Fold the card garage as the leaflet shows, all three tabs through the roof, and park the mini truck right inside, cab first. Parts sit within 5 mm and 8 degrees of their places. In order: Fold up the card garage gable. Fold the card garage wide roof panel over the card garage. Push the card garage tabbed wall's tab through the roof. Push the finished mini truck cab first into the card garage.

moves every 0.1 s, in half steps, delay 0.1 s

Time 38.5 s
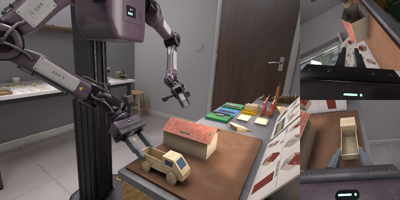C514 R502572374564558449438500422043e404493376 L544553455502511401549587511020e537476561

R498490499
R498488499
R498490501
R498494501
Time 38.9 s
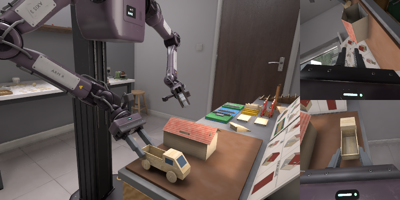C514 R502571374564558449438500422043e403493376 L544553455502511401549587511020e537476561

hold
hold
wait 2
R479498515500494500500
R455498532500488500500
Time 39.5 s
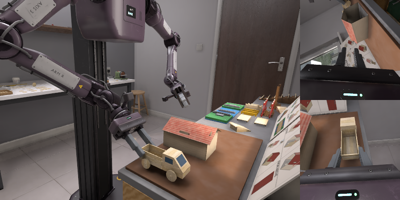C514 R502570375564558449438500422043e403493376 L544553455502511401549587511020e537476561

R435498549499484498500 L496498501
R425498561499478498500
R424500571500472500500
R431500577500468500500
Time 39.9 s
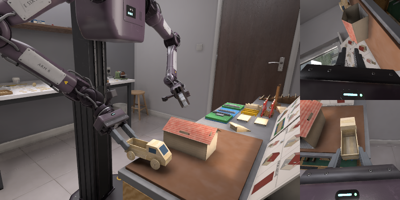C514 R487570386571558459450500413043e397486374 L543552455502511401549587510020e537476561

R449500587500466500500
R467500595500466500500e498496499
R493500598501470498500
R516500599501474498500
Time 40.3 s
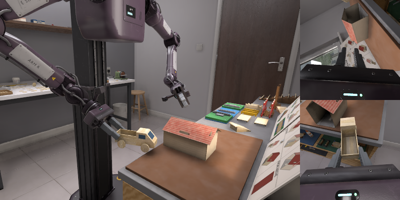C514 R477570406579558478473499404043e394481373 L543552455502511401549587511020e537476561

R527502583500482500500
R528502561500488500500
R517500532
hold
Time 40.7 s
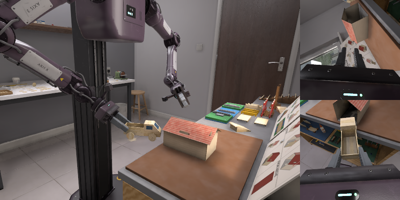C514 R483570422581557488485500401043e395487378 L544553455502511401549587510020e537476561

R498498501
hold
hold
hold
R521502498500502500500
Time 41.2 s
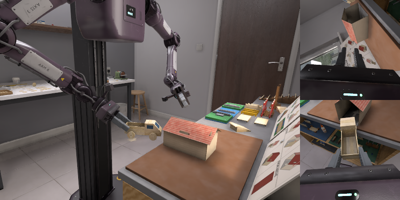C514 R483570422581557488485500401043e396487379 L544552455502511401549587511020e537476561

R549502496500504500500
R571502494500510500500
R583502494500516500500
R586502492500522500500
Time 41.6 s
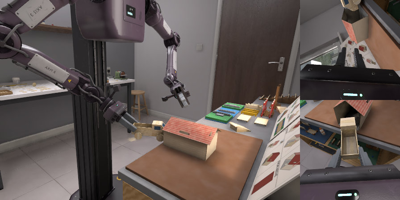C514 R492571422580558485482500402043e398492382 L543552455502511401549587511020e537476561

R580500493500528500500e541552565
R569500494500530500500
R559498491500532500500
R553498485500532500500
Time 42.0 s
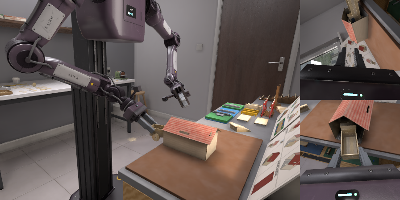C514 R510571420576558469463500407043e407503396 L544553455502511401549587511020e537476561

R551500482501530498500
R548500479501526498500
R545498476500520500500
R534500479500512500500
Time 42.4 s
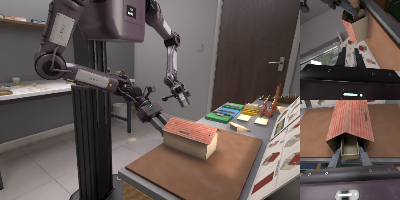C514 R522571417567557453443500418043e417509411 L544553455502511401549587511020e537476561

R522502482500506500500
R512502489
R506502493
hold
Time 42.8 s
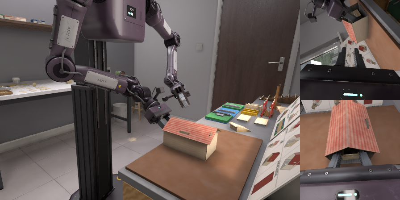C514 R528572413564558449438500422043e422511414 L544553455502511401549587511020e537476561

hold
hold
R498502499500500500513
hold
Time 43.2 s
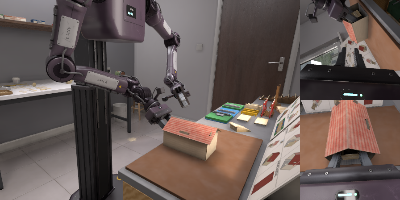C514 R529572413564557449438500422043e422511414 L544553455502511401549587510020e537476561

hold
hold
hold
hold
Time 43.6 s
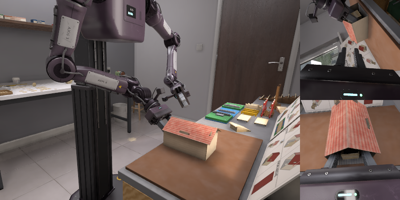C514 R529572413564557449438500422056e422511414 L544553455502511401549587510020e537476561

R493494502
R484490512
R468484524
R449480539e472490508
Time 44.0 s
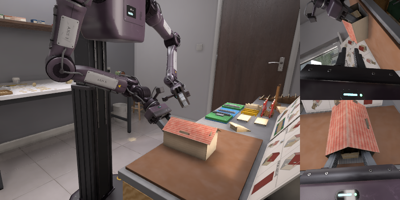C514 R528572413564557449438500422056e421511414 L544553455502511401549587510020e537476561

R440476547e463484518
R442474545e454474534
R454478534e464476531
R476488516
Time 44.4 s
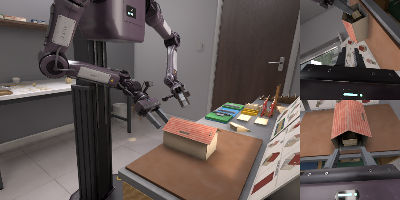C514 R516566423564558449438500422056e413507419 L544552455502511401549587510020e537476561

hold
hold
hold
hold
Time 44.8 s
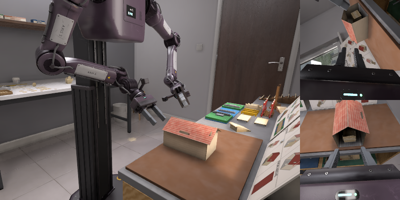C514 R513565425564557449438500422056e411505420 L544553455502511401549587511020e537476561

hold
hold
R498500499
hold
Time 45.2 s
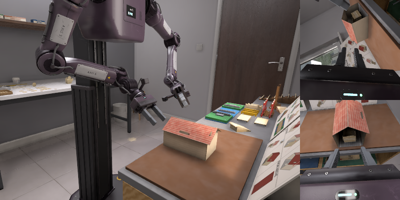C514 R513565425564557449438500422056e411505420 L544552455502511401549587510020e537476561

hold
hold
hold
hold
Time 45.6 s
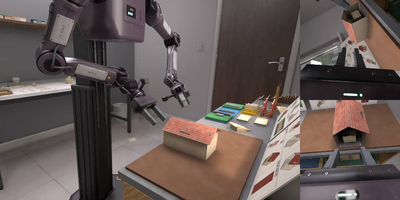C514 R513565425564557449438500422056e411505420 L544553455502511401549587510020e537476561

hold
hold
hold
hold
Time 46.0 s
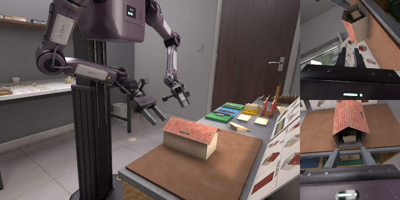C514 R513565425564557449438500422056e411505420 L544553455502511401549587510020e537476561

done
